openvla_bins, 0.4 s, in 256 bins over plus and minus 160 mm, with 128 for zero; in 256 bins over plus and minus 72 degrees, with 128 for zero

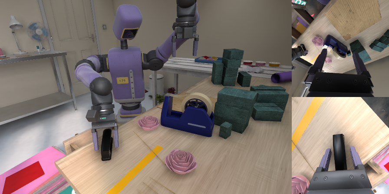R -121 146 498, 10 99 -4, -99 10 -10, 50. L 146 -167 617, 5 92 38, 100 -6 3, 68. Camera 498, -5 -92 -38

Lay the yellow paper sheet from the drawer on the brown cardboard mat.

128 127 129 128 128 128 186 128 128 128 128 128 128 255
